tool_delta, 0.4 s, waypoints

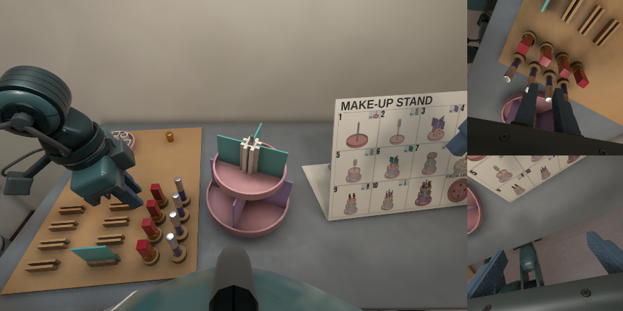R 351 178 191, 1 100 -1, 99 -1 -16, 110. L -184 324 222, 18 98 8, -40 0 92, 21. Base. Camera 498, 0 70 71, 100 0 0

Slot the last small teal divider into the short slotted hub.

R500500500500500500500 L621482531509492536500 B500500500
